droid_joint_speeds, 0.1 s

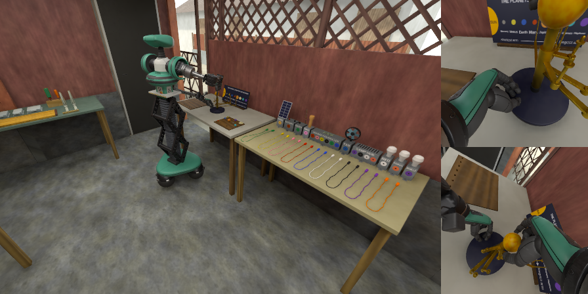R joints 46 66 -57 99 87 -50 -26, 478 -258 1011, -1 0 -100, 67 74 -1, 34, tips 19 14 124, 14 82 126, 6 44 67, -10 43 59, -22 41 52. L joints 28 -8 -66 58 -18 -46 106, 453 -198 841, 13 -52 -85, -97 -26 0, 6, tips 15 -36 124, 24 -57 125, 6 -58 125, -10 -41 66, -22 -39 60. Torso joints 412. Base. Camera -1255 -1617 1659, 68 52 -53, 60 -80 -1

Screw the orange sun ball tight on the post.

[-0.06, 0.07, 0.04, 0.06, 0.07, 0.08, -0.13, 0.62, 0.000, 0.000, 0.000, -0.001, -0.023, 0.000, 0.000, 0.000, 0.038, 0.001, -0.016, 0.032, 0.011, -0.009, 0.013, 0.00, 0.00, 0.00, 0.01, -0.01, -0.01, 0.00, 0.85, 0.000, 0.000, 0.000, 0.000, 0.000, 0.000, 0.000, 0.000, 0.000, 0.000, 0.000, 0.000, 0.000, 0.000, 0.000, 0.000, 0.000, 0.000, 0.00]
